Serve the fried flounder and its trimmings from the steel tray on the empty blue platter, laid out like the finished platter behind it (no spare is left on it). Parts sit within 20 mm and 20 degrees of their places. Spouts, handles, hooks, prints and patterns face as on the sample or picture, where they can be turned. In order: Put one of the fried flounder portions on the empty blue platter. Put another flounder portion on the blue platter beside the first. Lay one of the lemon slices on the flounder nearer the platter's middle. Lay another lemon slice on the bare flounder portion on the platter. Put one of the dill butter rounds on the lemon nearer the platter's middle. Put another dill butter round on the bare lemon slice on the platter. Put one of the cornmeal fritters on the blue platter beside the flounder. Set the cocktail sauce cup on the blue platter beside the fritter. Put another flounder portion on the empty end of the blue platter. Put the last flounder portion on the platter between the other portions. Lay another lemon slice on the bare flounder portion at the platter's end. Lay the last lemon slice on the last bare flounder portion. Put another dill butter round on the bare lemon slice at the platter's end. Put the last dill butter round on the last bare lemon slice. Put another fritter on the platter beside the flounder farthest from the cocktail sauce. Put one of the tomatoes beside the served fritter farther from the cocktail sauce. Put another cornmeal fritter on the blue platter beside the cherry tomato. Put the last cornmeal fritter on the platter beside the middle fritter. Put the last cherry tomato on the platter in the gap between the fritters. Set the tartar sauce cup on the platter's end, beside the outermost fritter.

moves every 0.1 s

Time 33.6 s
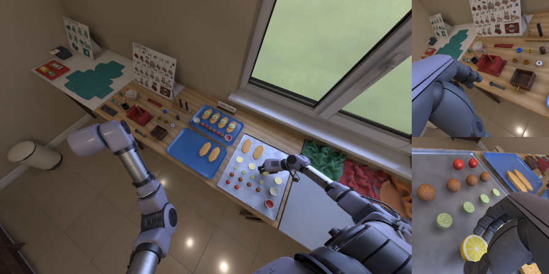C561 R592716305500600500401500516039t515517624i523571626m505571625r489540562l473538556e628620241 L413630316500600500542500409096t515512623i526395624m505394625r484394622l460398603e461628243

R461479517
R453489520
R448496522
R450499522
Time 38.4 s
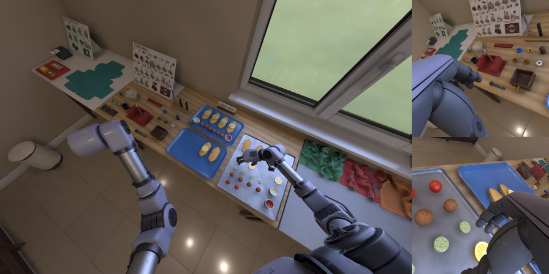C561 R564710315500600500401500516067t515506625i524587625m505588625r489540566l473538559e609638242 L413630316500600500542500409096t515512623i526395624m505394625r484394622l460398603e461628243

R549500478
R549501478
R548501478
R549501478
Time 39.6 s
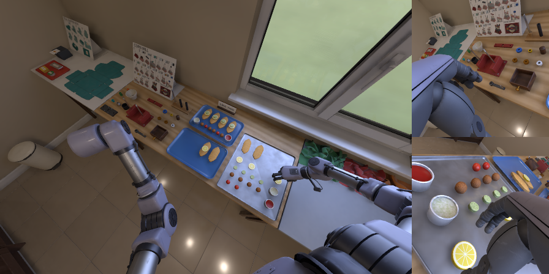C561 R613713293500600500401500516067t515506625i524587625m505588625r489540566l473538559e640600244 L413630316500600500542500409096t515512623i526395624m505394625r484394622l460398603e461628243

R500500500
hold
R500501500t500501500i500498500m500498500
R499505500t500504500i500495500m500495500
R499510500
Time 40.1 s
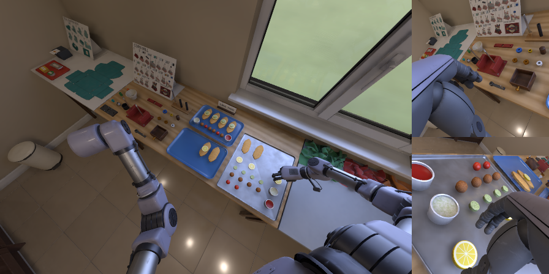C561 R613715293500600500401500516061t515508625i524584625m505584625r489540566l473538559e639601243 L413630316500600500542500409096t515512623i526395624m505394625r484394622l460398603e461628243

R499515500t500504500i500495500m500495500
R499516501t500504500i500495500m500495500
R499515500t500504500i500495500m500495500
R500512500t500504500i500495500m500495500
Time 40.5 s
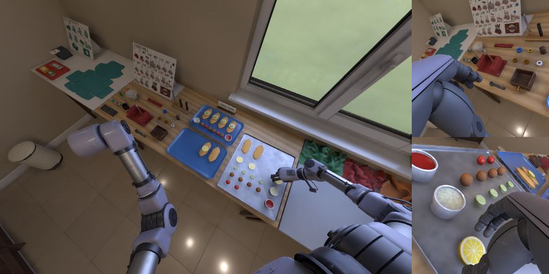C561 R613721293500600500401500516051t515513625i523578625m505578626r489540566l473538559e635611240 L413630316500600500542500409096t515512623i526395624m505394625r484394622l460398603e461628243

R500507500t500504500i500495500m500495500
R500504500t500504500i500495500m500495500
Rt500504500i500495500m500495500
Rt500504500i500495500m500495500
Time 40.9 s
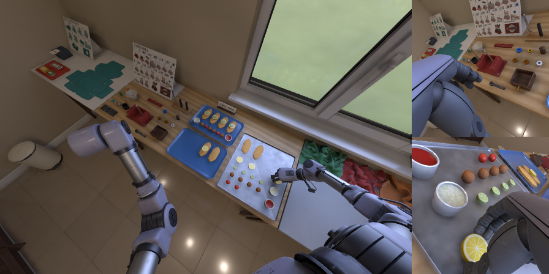C561 R613723293500600500401500516042t515516625i523573625m505573626r489540566l473538559e633613240 L413630316500600500542500409096t515512623i526395624m505394625r484394622l460398603e461628243

Rt500500499i499495500m500495500
Rt500503499i500499499m500499499
Rt500506499i500499499m500499499r500500498l500500499
Rr500500497l500500498
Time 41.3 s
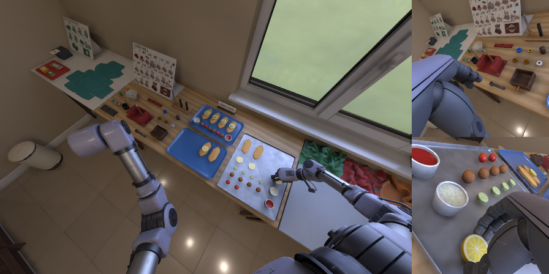C561 R613723293500600500401500516040t515517624i523571625m505572625r489540565l473538559e633613240 L413630316500600500542500409096t515512623i526395624m505394625r484394622l460398603e461628243

Ri500498500m500498500l500500497
Rt501505500r500501498
R500499500
R500492500m500497499r500501498l500501499
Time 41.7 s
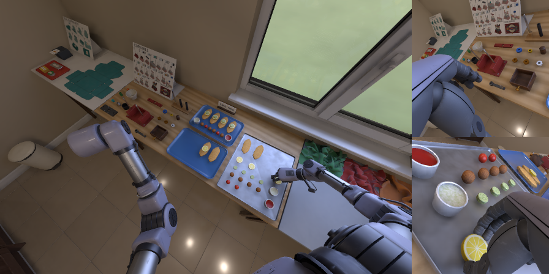C561 R613723293500600500401500516039t515518624i523571625m505572626r489541562l473538556e633613240 L413630316500600500542500409096t515512623i526395624m505394625r484394622l460398603e461628243

R498483502
R487475507
R472473512
R459480517
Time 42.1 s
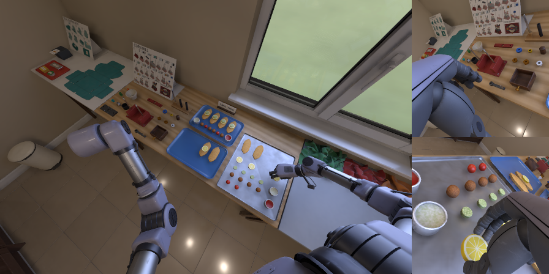C561 R605712297501600500401501516039t515518624i523571625m505571625r488541561l473538555e638603243 L413630316500600500542500409096t515512623i526395624m505394625r484394622l460398603e461628243

R452490520
R448496521
R448499522
R449500523
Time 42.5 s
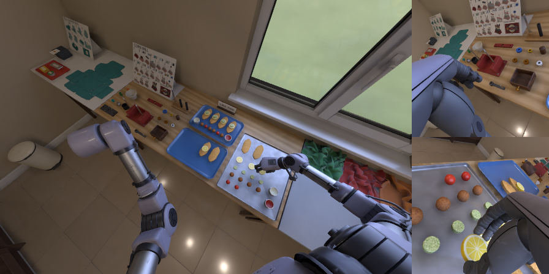C561 R582710306500600500401500516039t515518624i523571625m505571625r488541561l473538555e631617240 L413630316500600500542500409096t515512623i526395624m505394625r484394622l460398603e461628243

R448500523
R448500523
R447500523
R449500522
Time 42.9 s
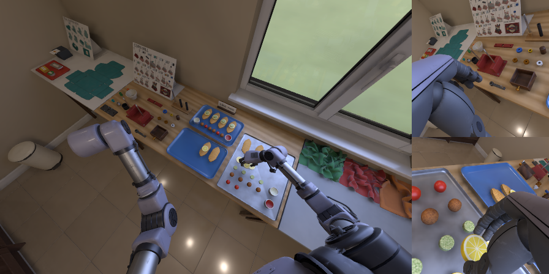C561 R560710316500600500401500516039t515518624i523571625m505571625r488541561l473538555e611637241 L413630316500600500542500409096t515512623i526395624m505394625r484394622l460398603e461628243

R449500522
R449500522
R448500523
R448500523
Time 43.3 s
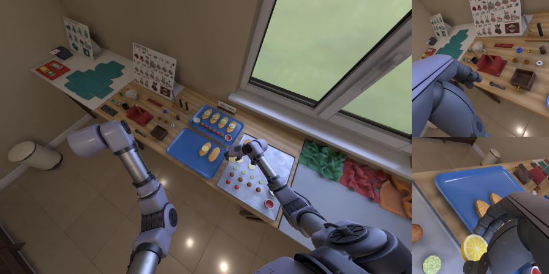C561 R537710326500600500401500516039t515518624i523571625m505571625r488541561l473538555e586648248 L413630316500600500542500409096t515512623i526395624m505394625r484394622l460398603e461628243

R450500522
R451503522
R452506521
R463510516t499504500l500500499
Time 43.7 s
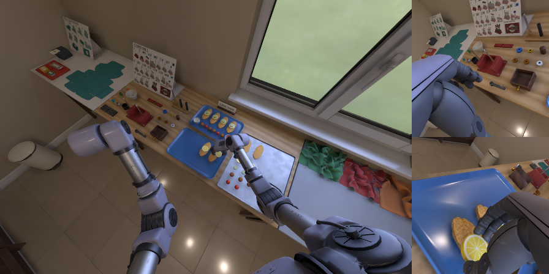C561 R516712335500600500401500516039t515518624i523571625m505571625r488541561l473538555e562649257 L413630316500600500542500409096t515512623i526395624m505394625r484394622l460398603e461628243

R477513510
R489514504
R496512502
R500507500
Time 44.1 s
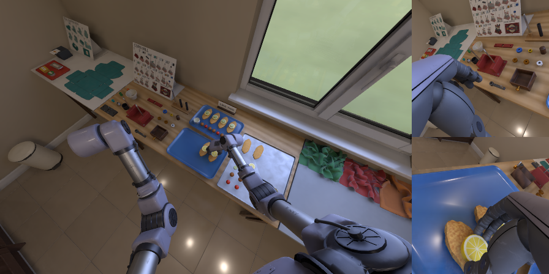C561 R512718337500600500401500516039t514517625i523571625m505571625r488541561l473538555e555647261 L413630316500600500542500409096t515512623i526395624m505394625r484394622l460398603e461628243

hold
R500500500
hold
Rm500499500
Rt500501500i500499500
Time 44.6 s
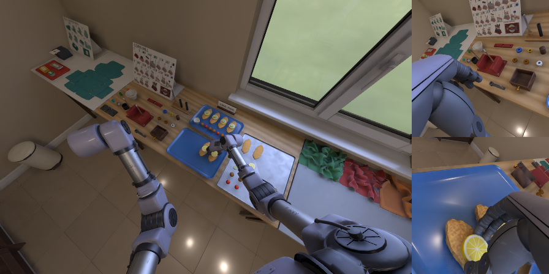C561 R512718337500600500401500516039t514517625i523571625m505571625r488541561l473538555e555647261 L413630316500600500542500409096t515512623i526395624m505394625r484394622l460398603e461628243

R500501500t500499500i500501500m500501500
hold
Rt500499500i500501500m500501500
Rt500499500i500502500m500501500
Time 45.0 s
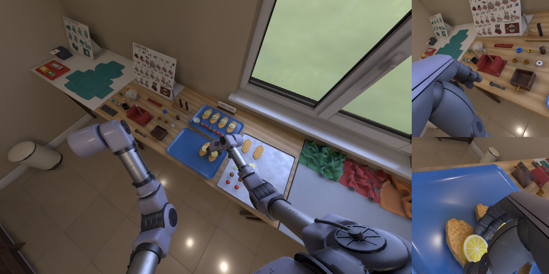C561 R512718337500600500401500516042t514516625i523572625m505573625r488541561l473538555e555647261 L413630316500600500542500409096t515512623i526395624m505394625r484394622l460398603e461628243

Rt500497500i500503500m500503500
Rt500494500i501508500m500508500r500500502l500500501
R500499500t501496500i501508500m500508500r500499503l500499503
R501492499r500499504l500499504
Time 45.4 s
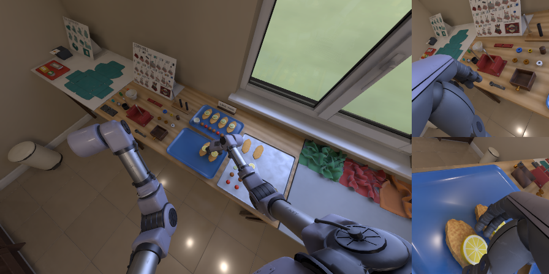C561 R512718337500600500401500516054t514511625i524580625m505581626r489540563l473538557e555647261 L413630316500600500542500409096t515512623i526395624m505394625r484394622l460398603e461628243

R505485497t501500500
R518483489r500500502l500500502
R531484481t500501500
R540490474r500500501
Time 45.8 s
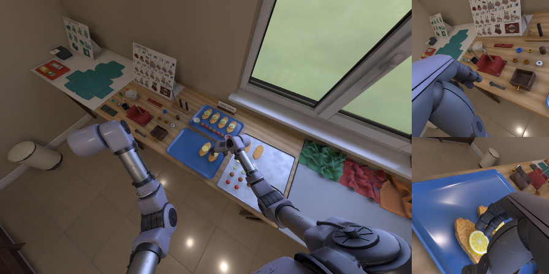C561 R519711332500600501401500516055t515511625i524582625m505582625r489540565l473538559e564650255 L413630316500600500542500409096t515512623i526395624m505394625r484394622l460398603e461628243

R544495472
R546499471
R547500471
R546501471
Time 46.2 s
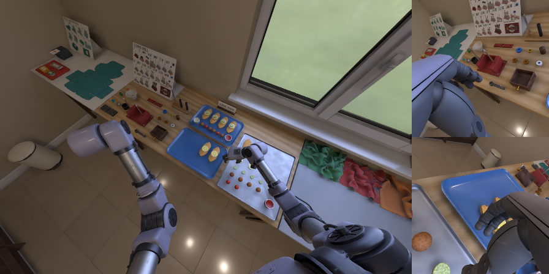C561 R541710318500600501401500516055t515512625i524582625m505582625r489540566l473538559e586649243 L413630316500600500542500409096t515512623i526395624m505394625r484394622l460398603e461628243

R546502471
R546503471
R546504471
R544505472
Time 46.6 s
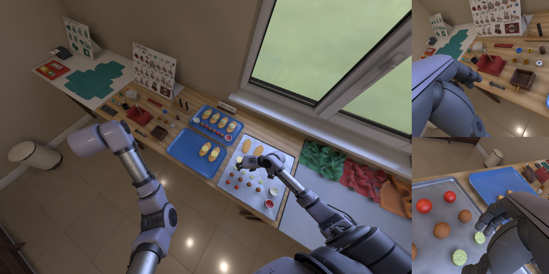C561 R559711307500600500401500516055t515512625i524582625m505582625r489540566l473538559e610638234 L413630316500600500542500409096t515512623i526395624m505394625r484394622l460398603e461628243

R540506474
R530506481
R519505488
R509503494
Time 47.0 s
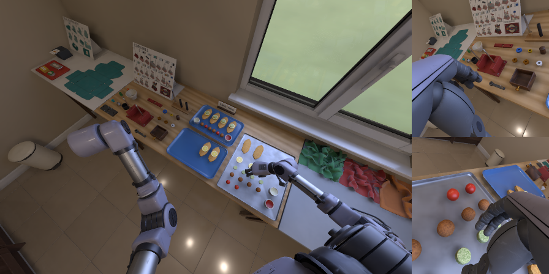C561 R572713299500600500401500516055t515512625i524582625m505582625r489540566l473538559e624627231 L413630316500600500542500409096t515512623i526395624m505394625r484394622l460398603e461628243

hold
hold
hold
R500504500t500503500i500497500m500496500
R500510500t500505500i500495500m500495500
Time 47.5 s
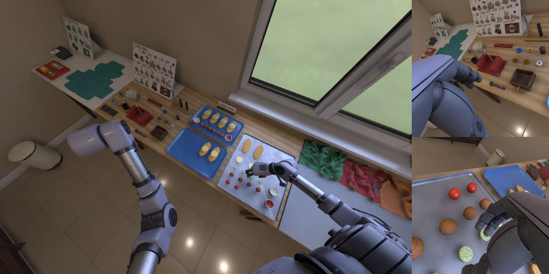C561 R573714298500600500401500516054t515512625i524581625m505581625r489540566l473538559e624627231 L413630316500600500542500409096t515512623i526395624m505394625r484394622l460398603e461628243

R499514500m500495500
R499516500t500504500i500495500m500495500
R499514500t500504500i500495500m500495500
R500511499t500505500i500495500m500495500
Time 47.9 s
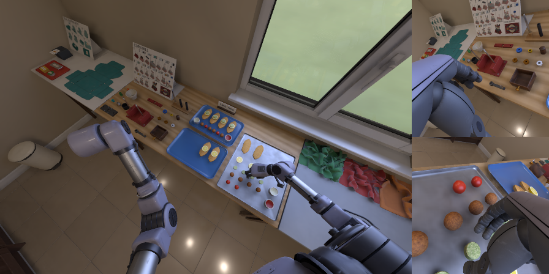C561 R573720298500600500401500516043t515517625i523575625m505575625r489540566l473538559e619632230 L413630316500600500542500409096t515512623i526395624m505394625r484394622l460398603e461628243

R500507500t500505500i500495500m500495500
R500504500t500506500i500495500m500495500
R500502500t500506500i500495500m500495500
Rt500506500i500495500m500495500
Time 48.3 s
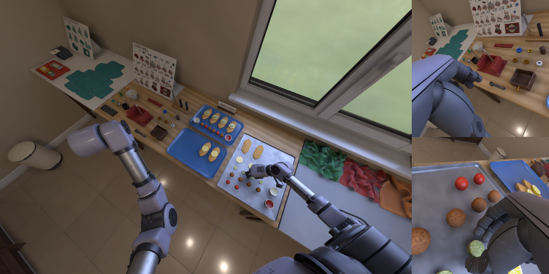C561 R572722298500600500401500516029t515524625i522568625m505568626r489540566l473538559e617633230 L413630316500600500542500409096t515512623i526395624m505394625r484394622l460398603e461628243

Rt500506500i500495500m500495500
Rt500506500i500495500m500494500
Rt500506500i500495500m500494500
Rt500501499i500495500m500500499
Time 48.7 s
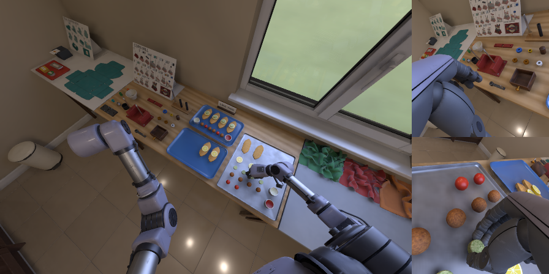C561 R572722298500600500401500516019t515529625i522563626m505563626r489540566l473538559e617633230 L413630316500600500542500409096t515512623i526395624m505394625r484394622l460398603e461628243

Rt500505499i500499500m500497499
Rt500508498i500498499m500496498r500500498l500500499
Ri500499499r500500497l500500498
Ri500498499l500500497
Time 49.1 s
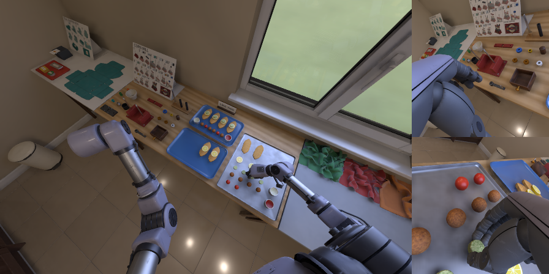C561 R572722298500600500401500516018t515530625i522562626m505563626r489540565l473538559e617633230 L413630316500600500542500409096t515512623i526395624m505394625r484394622l460398603e461628243

Rt501507498r500500497
hold
Rr500501498l500501499
hold
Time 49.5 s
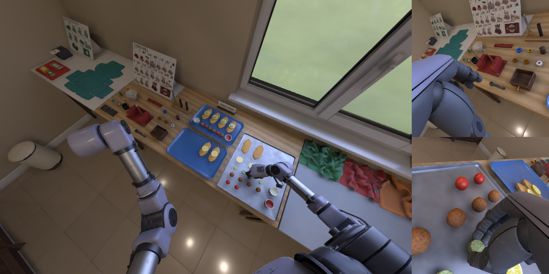C561 R572722298500600500401500516017t515530625i522562625m505563626r489541561l473538556e617633230 L413630316500600500542500409096t515512623i526395624m505394625r484394622l460398603e461628243

R500499500
R500493500
R498485501
R490476507
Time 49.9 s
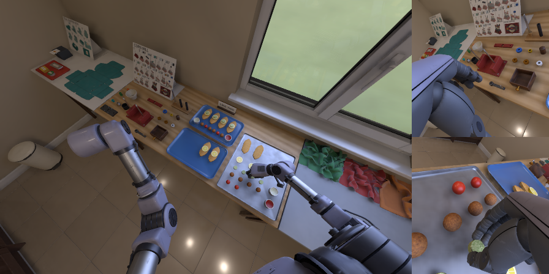C561 R572718298500600500401500516017t515530625i522562625m505563626r488541561l473538555e619631230 L413630316500600500542500409096t515512623i526395624m505394625r484394622l460398603e461628243

R479473514
R468478521
R460488525
R456495528
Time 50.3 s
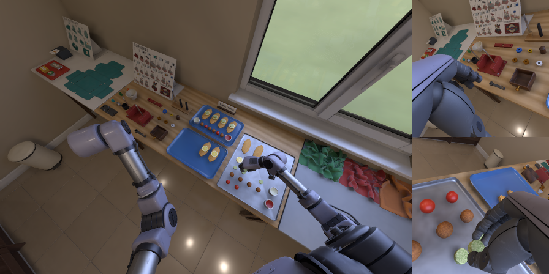C561 R560710306500600500401500516017t515530625i522562625m505563626r488541561l473538555e612637234 L413630316500600500542500409096t515512623i526395624m505394625r484394622l460398603e461628243

R455498529
R456499528
R455500528
R456500528
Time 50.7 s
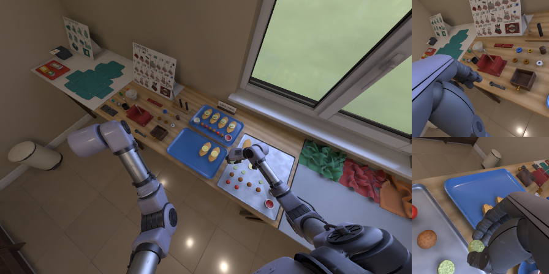C561 R538710320500600500401500516017t515530625i522562625m505563626r488541561l473538555e588648242 L413630316500600500542500409096t515512623i526395624m505394625r484394622l460398603e461628243

R456500528
R456500528
R457499528
R456499529
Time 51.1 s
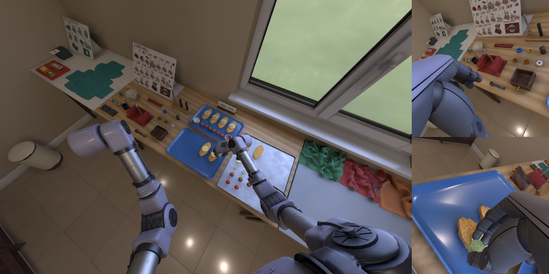C561 R519710333500600500401500516017t515530625i522562625m505563626r488541561l473538555e566650254 L413630316500600500542500409096t515512623i526395624m505394625r484394622l460398603e461628243

R456500528
R458502527
R460504525
R470506519
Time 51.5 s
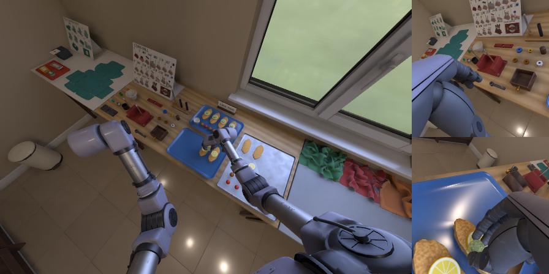C561 R501711344500600500401500516017t515530625i522562625m505563626r488541561l473538555e548643267 L413630316500600500542500409096t515512623i526395624m505394625r484394622l460398603e461628243

R479509513
R490511507
R496510503
R500507500
